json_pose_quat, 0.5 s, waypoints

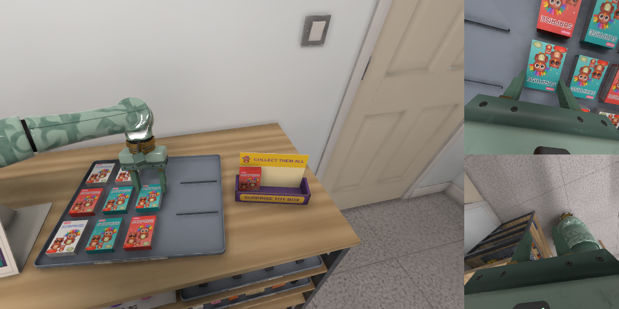R 462 -340 97, 0 0 -100, -89 -45 0, 39. L 441 393 30, -23 -12 -97, -44 90 0, 58. Base. Head 22 41. Camera 155 32 507, 70 28 -66, 37 -93 0
{"right": {"position": [0.462, -0.340, 0.097], "rotation": [0.001, -0.851, 0.525, -0.002], "gripper": 0.039}, "left": {"position": [0.441, 0.393, 0.030], "rotation": [0.127, 0.226, -0.965, 0.031], "gripper": 0.058}, "base": [0.000, 0.000, 0.000], "head": [0.384, 0.716]}

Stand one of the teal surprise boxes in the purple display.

{"right": {"position": [0.461, -0.340, 0.097]}, "left": {"position": [0.456, 0.296, 0.081], "rotation": [0.090, 0.210, -0.973, -0.011], "gripper": 0.054}}
